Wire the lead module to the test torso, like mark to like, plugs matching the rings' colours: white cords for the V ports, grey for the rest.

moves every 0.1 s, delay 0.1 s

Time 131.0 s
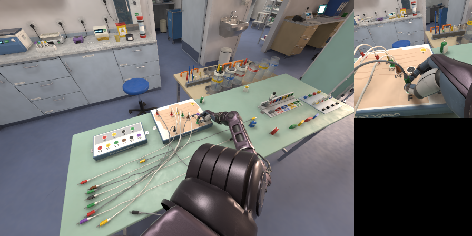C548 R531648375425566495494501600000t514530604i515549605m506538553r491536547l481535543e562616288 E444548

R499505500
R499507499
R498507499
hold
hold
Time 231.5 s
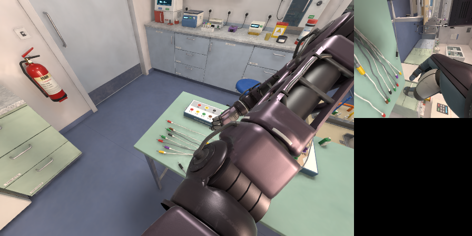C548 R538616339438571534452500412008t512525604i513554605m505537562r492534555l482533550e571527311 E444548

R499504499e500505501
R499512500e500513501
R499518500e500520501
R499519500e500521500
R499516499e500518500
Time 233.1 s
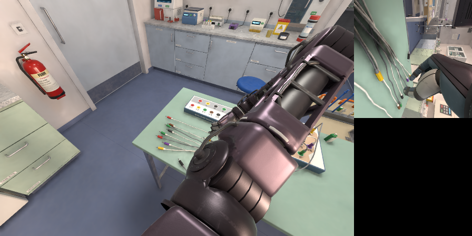C548 R538625338438571534452500412008t512525604i513554605m505537562r492534555l482533550e571532314 E444548

R500524497
R500514498
R499505499
hold
hold
hold
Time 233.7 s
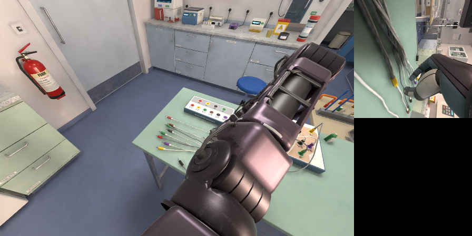C548 R539633338438571534452500412008t512525604i513554605m505537562r492534555l482533550e571540318 E444548

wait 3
R498511502500501500500
R497522504
R496522504
R497516501
R499508499
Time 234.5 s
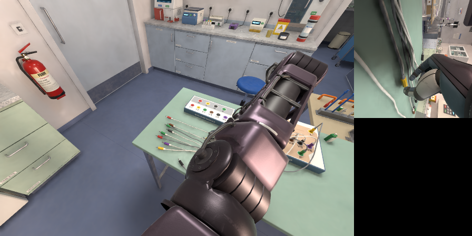C548 R538640339438570535451500413008t512525604i513554605m505537562r492534555l482533550e569546321 E444548

hold
hold
Rt501505500i501495500
hold
hold
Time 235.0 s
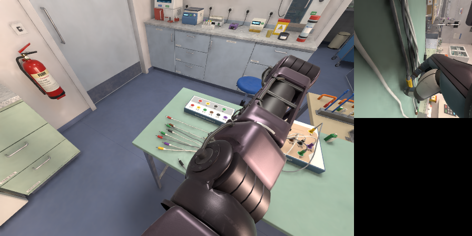C548 R538642339438570535451500413008t512525604i513554605m505537562r492534555l482533550e568548322 E444548

R499501500t500505500i501493500
Rt500499500
Rt500499500i501492499
Rt501503499
Rt501509498i502489497m500500499l501500499
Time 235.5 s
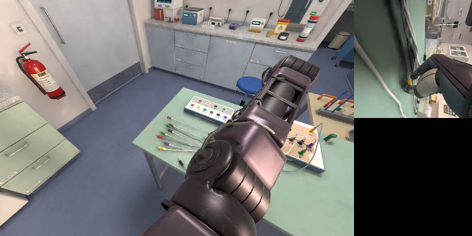C548 R538642339438570535451500413004t512528605i513551607m505537562r492534555l482533550e568548322 E444548

Rt502513497i503485495m500500497r500500497l501500498
Rt502513496
R499500501t502512496i503484494m500500497l501500498
R499496501m500500497r500500498l501500498
R499490500r500500498
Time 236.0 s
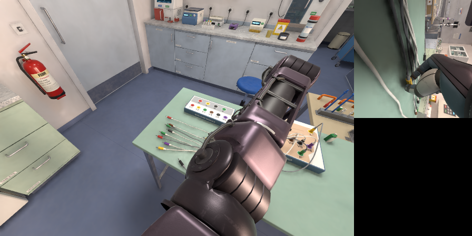C548 R538642339438570535451500413000t512531604i514550607m505537559r492534552l483533548e568548322 E444548

R499481499t501511497i501487496m500500497r500500498l500500498
R499476499t501508498i500491497r500500498l500500498
R498484499t501507498i501492497l500501499
R499494500r499501499
R499499500m500500501l500501500
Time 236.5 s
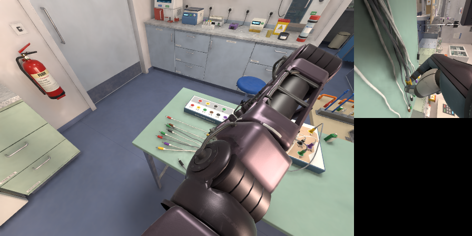C548 R538634339439571535451500413002t512529605i513548606m505537555r492534550l483533545e570541318 E444548

Ri501492498r500501501
R499499500499501500500t501509497i501490497
R500494503498502500500t502512497i502487496m500500499r500500499
R502488507497504499500t502513496i502486495m500500498r500501498l500501499
R503483510494509498500
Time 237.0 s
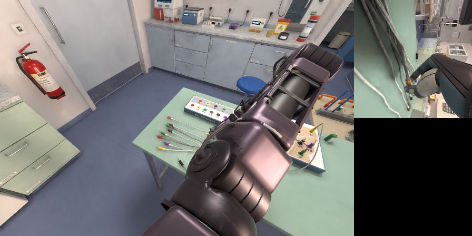C548 R538633339439571534450499414002t512529605i514548606m505537556r492535550l482534545e570540318 E444548

R504481512490514497500m500500498r500501498l500500498
R504478514486519497500m500501498l500500498
R505476516483522497500
R505476517481525498500
R505478519480526498500
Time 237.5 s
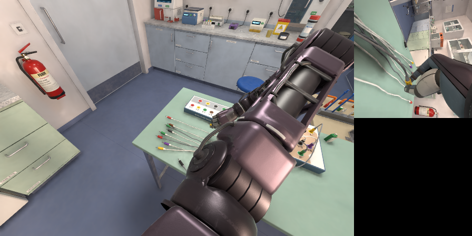C548 R542623347453581534427485433002t512529605i513548606m505538553r492536548l482535543e570533316 E444548

R505480521479527499500
R505482524479527500500
R505486526480527501500
R506489527480527502500t502514496i502486495
R505493528479527504500t502517495i503484494
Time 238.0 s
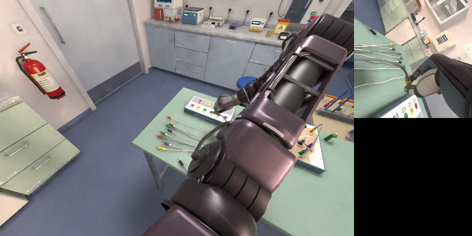C548 R546613359467593519406470485002t512529605i513548606m505538553r492536547l482535543e566528317 E444548

R505496529479527505500t503519493i504482492
R504498530480527505500t503521492i504479491
R504500530480527505500t503523491i504477490
R504501530480527507500t504525489i505476488
R503500529481527508500
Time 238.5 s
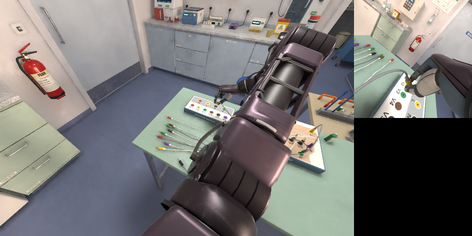C548 R549611374464593499416468544001t512529605i513548606m505538553r492536547l482535543e563534322 E444548

R501500529481528509500
R499501529482527509500
R496502528483527510500
R495503527483527511500
R495508524484525511500
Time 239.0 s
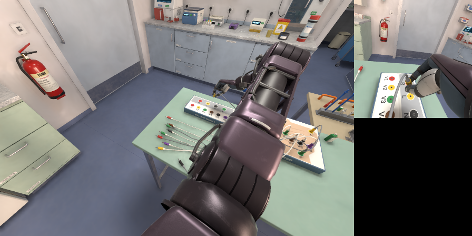C548 R549611390446583490454480587001t511529605i514547606m505538553r492536547l482535543e561542326 E444548

R495514519486523511500
R496517511489519509500t508525489i504477489
R498518504492514507500t510522492i504481492l500501500
R499517500495509504500t510516495i502488496r499500499
R499514499498505502500t510513496i501490497
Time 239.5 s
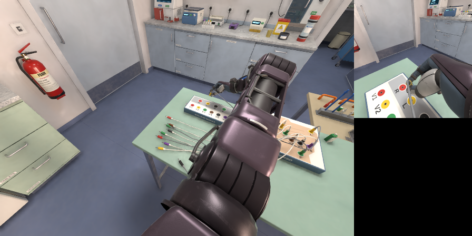C548 R547618399428570496492498600001t507529605i514546606m505538553r492536547l482535543e560550329 E444548

R498511499t509514495
R498508499500501500500t503514496i502486495
R499504499
hold
hold
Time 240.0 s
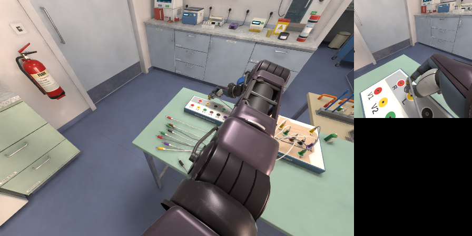C548 R547624399427568498497500600002t511528605i514547606m505538553r491536547l481535542e560554329 E444548

hold
hold
R497506499
R497512499499500499500
R497512499
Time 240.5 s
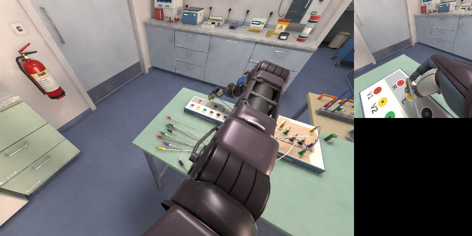C548 R547625399427568498497500600002t510528605i514547606m505538553r491536547l481535542e560555329 E444548

R498508499
R499506499
R499504499
R499503499
R499504499t503517494i502485494
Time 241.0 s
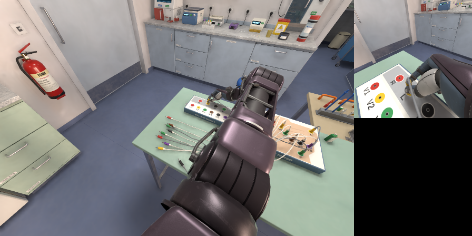C548 R547629399427568497497501600002t510528605i514547606m505538553r491536547l481535542e559559330 E444548

Rt503519493i502483493
R498503499t504521492i503481492
Rt504523491i502479490
Rt506524490i500477488
Rt509525490i503476488
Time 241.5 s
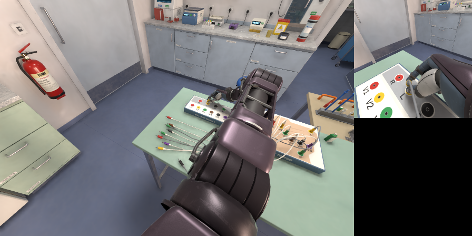C548 R547630399427568498497501600000t507529604i515546606m505538553r491536547l481535542e559560330 E444548

Rt509525490
Rt509525490
hold
R498499499
R498497499
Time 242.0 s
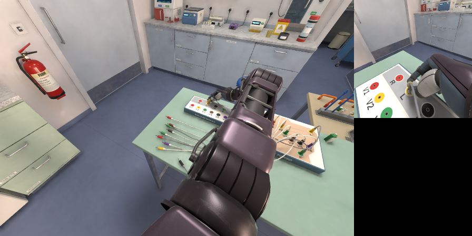C548 R547630399427568498497501600000t505529604i514544605m505538553r491536547l481535542e559560330 E444548

R499495499
R499493499t510519494i502484493
Rt510513497i501490496
hold
Ri500489496
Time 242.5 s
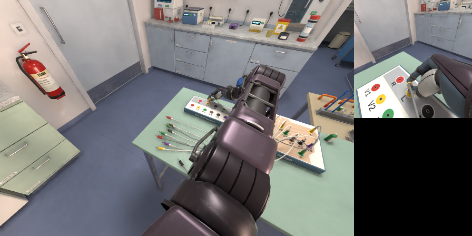C548 R547628399427569497497501600000t504530604i516545606m505538553r491536547l481535542e559557330 E444548

Rt508513497
hold
Rt505514496i502487495
hold
hold
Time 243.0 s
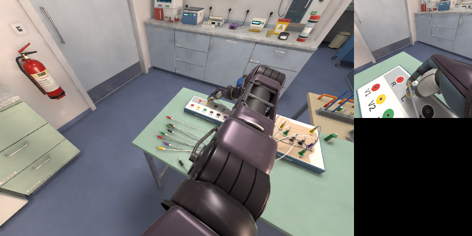C548 R547628399427569497497501600002t507528605i514546606m505538553r491536547l481535542e559557330 E444548

R498499499499500495500
R498499500498500491500t504514496
R497498501498500489500
R497499501499500489500
R498501500499500493500
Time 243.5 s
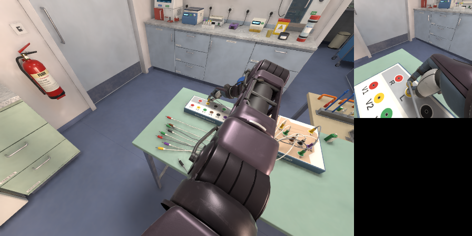C548 R546628399435576496498504600001t505528605i514545606m505538553r491536547l481535542e559553329 E444548

R499503499
R499504499
R499503499
hold
Rt505517495i502486494
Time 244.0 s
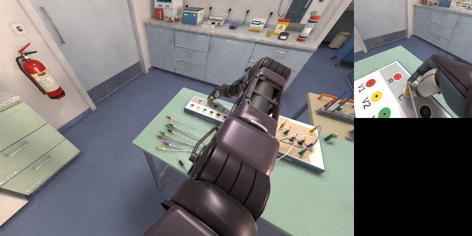C548 R546629400440580495498504600001t504528604i514545606m505538553r491536547l481535542e559552330 E444548

Rt505519494i503484493
Rt506521493i504482492
Rt508523492i504481491
Rt509520494i503484493
Rt514513498i502492497
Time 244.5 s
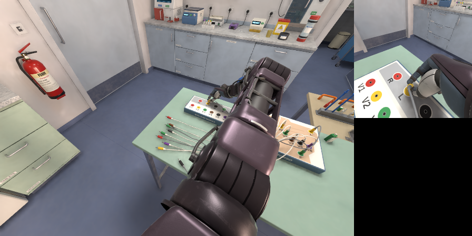C548 R546629400440580495498505600000t500530603i514542605m505538553r491536547l481535542e559552329 E444548

Rt515510499i501493497
hold
hold
hold
hold
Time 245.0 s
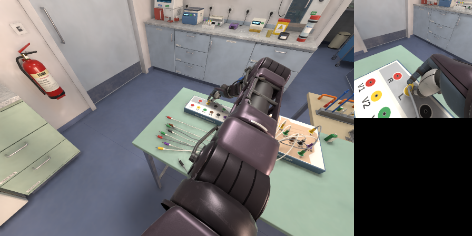C548 R546629399440580495498505600000t499532603i514542605m505538553r491536547l481535542e559552329 E444548

hold
R499503498
R499505498
R499506499t514514497i502490496
R499507499t514516496i502488495
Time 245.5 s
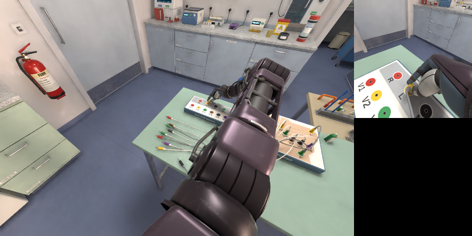C548 R546630400439579495498504600000t499531603i514542605m505538553r491536547l481535542e559553330 E444548

Rt514518495i502487494
R499504500t514520494i501486493
Rt515519493i501484491
Rt516518493i502483490
Rt512505499i500497498
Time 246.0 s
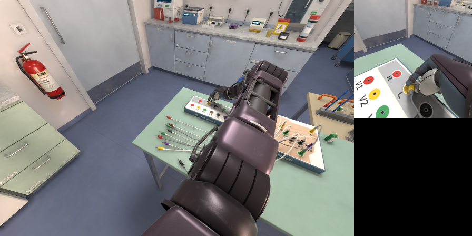C548 R546632399440580495498505600000t501543599i516532601m505538553r491536547l481535542e559554330 E444548

Rt506503499i500500501
R499499498t506505498i500498499
Rt506508497i501494496
Rt506509497i502492495
hold
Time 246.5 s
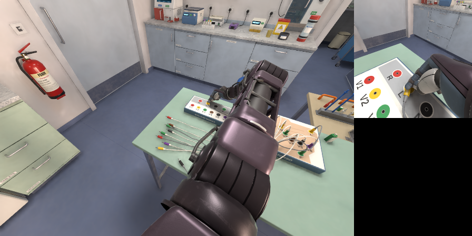C548 R546632399440580495498505600000t508547598i517528599m505538553r491536547l481535542e559554330 E444548

Rt506505499i501498499m500500499r500501499
Rt505494503i499510505m500500498l500500499
Rt504491504i498513506m500499501r500500501l501499501
Rt504491503i499512505m500498504r500498504l501498503
Rt505496502i500506503m500498506r500498505l501498505
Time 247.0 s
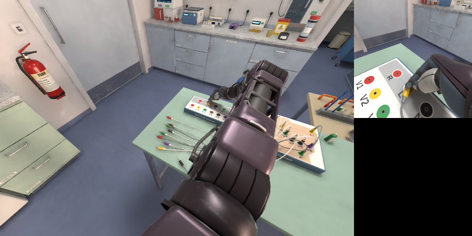C548 R546632399440580495498505600000t508544600i516532601m505539552r491537546l481535542e559554330 E444548

Rt505498501i500503501
hold
Rt505498502i499504502
Rt505503500i500501500m500500499r500500499l500501499
Rt506505499i500498499m500500498r500500498l500501498
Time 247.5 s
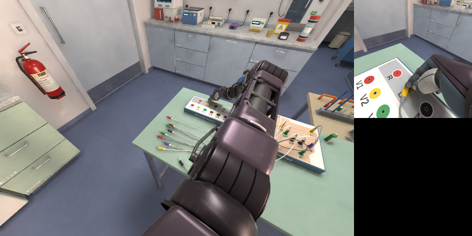C548 R546632399440580495498505600000t508543601i516532601m505537558r491535551l482533547e559554330 E444548

R499501498t505497503i498507503m500500499r500500499
R499503498t507509497i501495498m500500498r500501498
R499504499t507512495i502492496m500500498r500501498l500501498
R499505499t505494503i498510504m500499500r500500501l501500501
Rm500499503r500499503l501499503
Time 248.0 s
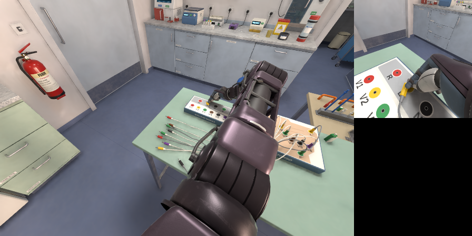C548 R547633399440580495498504600000t507544601i516531601m505538556r491536549l482534545e559555330 E444548

Rm500499504r500499505l501498504
Rt506496502m500500504r500499504l500499504
Rm500500503r500499503
R499500500
Rm500500502r500500501
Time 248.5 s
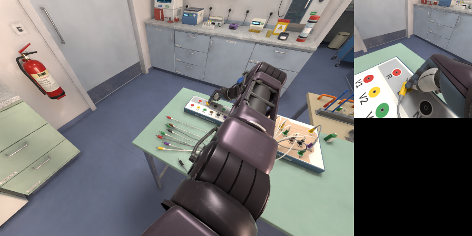C548 R547633399439579495498504600000t507540603i516532601m505537561r491534554l482533549e559555330 E444548

hold
Rt505496501i499509503
R498500499
Ri500508503
hold
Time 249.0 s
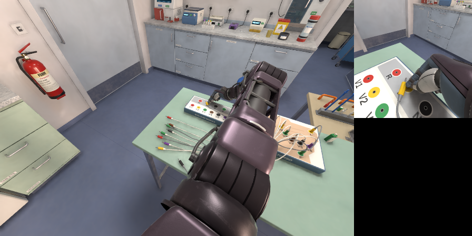C548 R547633399440580495498505600000t506540602i516535603m505537562r491534555l482533549e559555330 E444548

hold
hold
hold
R502489499t504496502i501506502
R506477499t504494502i501508503
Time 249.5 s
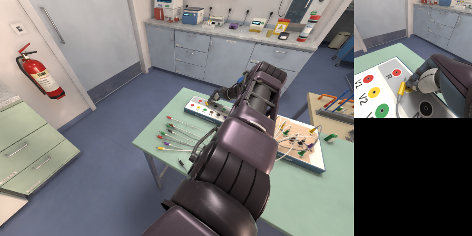C548 R547633399440580495498505600000t507540602i516537604m505537562r491534555l482533549e559555330 E444548

R508471499t503489502i500512503
R508471499t503485501i500516502
R507475500i500514501
R505481500i499508499
R502489499t501497500
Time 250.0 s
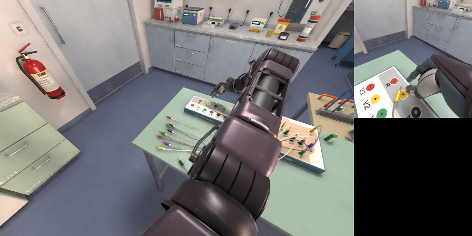C548 R551619400440580495498505600004t510527604i516550606m505537562r491534555l482533549e560545328 E444548

hold
Ri498500500
Rt501500500
R499498499t501496501i498504500
R499489499
R501480497t501497501
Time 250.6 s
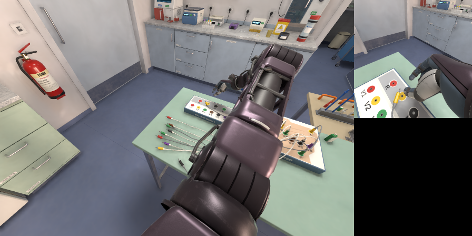C548 R552616399440580495498505600011t512523604i514555606m505537562r491534555l482533549e560543328 E444548

R510478490500501499500t501499500i499501500
R519479483500503498500
R525483478499508496500
R528489475498513492500
R529492473497516490500
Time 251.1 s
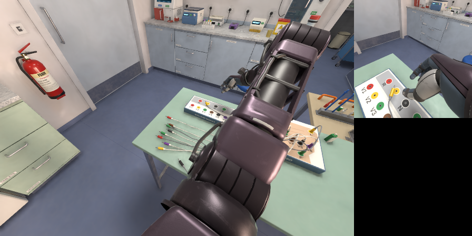C548 R563606391445583501510506599014t513521604i513557606m505537562r491534555l482533549e561528321 E444548

R529493473497516490500
R529494474497516490500
R529495474497516489500
R529495475497516489500
R529495475497517489500
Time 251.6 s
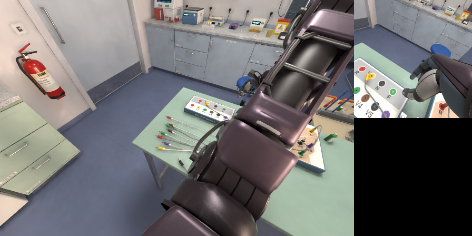C548 R578603379461592510538506592014t513521604i513557606m505537562r491534555l482533549e562517313 E444548

R529496475497517490500
R529497475498516490500
R530498475497516489500
R529499475496516490500
R530499475497517490500
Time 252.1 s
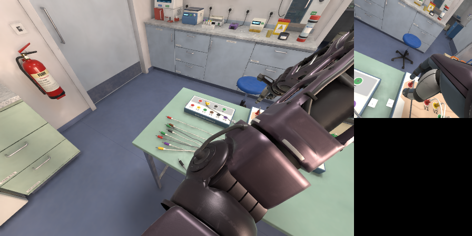C548 R596602366483598514565500576014t513521604i513557606m505537562r491534555l482533549e573513296 E444548

R530499477497517489500
R530499479497517489500
R531500479497517489500
R532501479497516490500
R532502480497516490500
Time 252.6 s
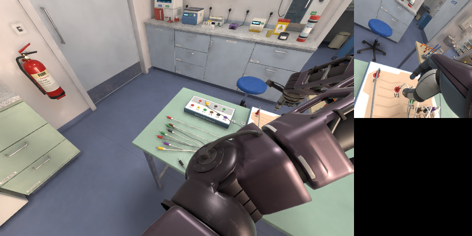C548 R614602354506599511584489553014t513521604i513557606m505537562r491534555l482533549e580518285 E444548

R532503481497517489500
R532503483497517489500
R532504483498516489500
R533505483498516490500
R533505484497517490500
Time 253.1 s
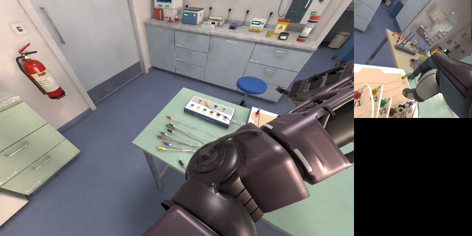C548 R633604344527596501593474526014t513521604i513557606m505537562r491534555l482533549e581521288 E444548

R533506485497517489500
R530506486497516490500
R528505487498514491500
R524503488498508494500
R519502490499503497500
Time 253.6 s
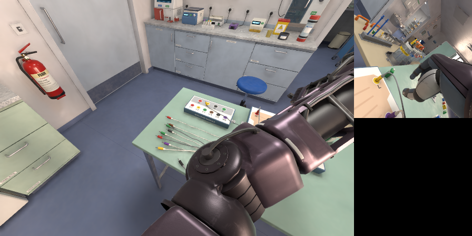C548 R651607336541590487591459501014t513521604i513557606m505537562r491534555l482533549e582531297 E444548

R510501494
hold
R498499500500500500500
hold
R498501500501501500500t500501500i500499500
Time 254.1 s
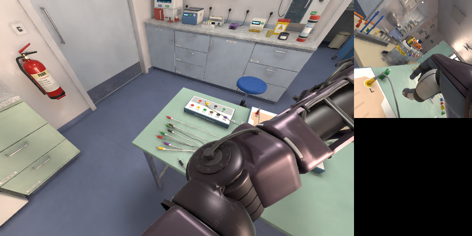C548 R655608334542590486591458500014t513521604i513557606m505537562r491534555l482533549e583534297 E444548

R496509499505506503500
R494519499509511505500
R498524499509511505500
R502525499507508504500
R503520498504504502500
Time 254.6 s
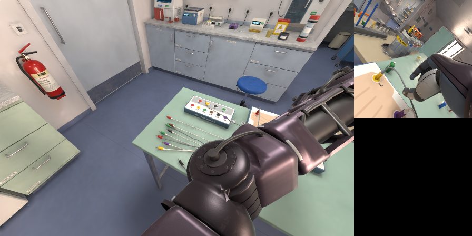C548 R655618334533594492592466482012t513522604i513557606m505537562r491534555l482533549e585543298 E444548

R502514498
R501507499
hold
hold
Rt500505500i500494500
hold
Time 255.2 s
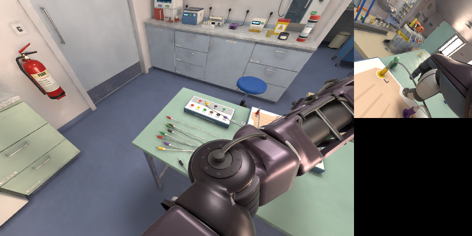C548 R656622333533594493592466481012t513522604i513557606m505537562r491534555l482533549e585547299 E444548

Ri501494500
Rt500505500i501493500
Rt500504500i501494500
Rt500504500i501494500
Rt500505500i501494499
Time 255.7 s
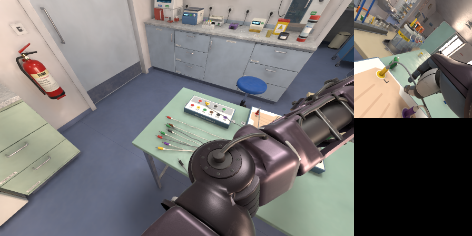C548 R656622333533594493592466481001t513529605i514548606m505537562r491534555l482533549e585547299 E444548

Rt500505500
Rt500505500i501494498
Rt500505500
Rt500506500i500496499
Rt500508499
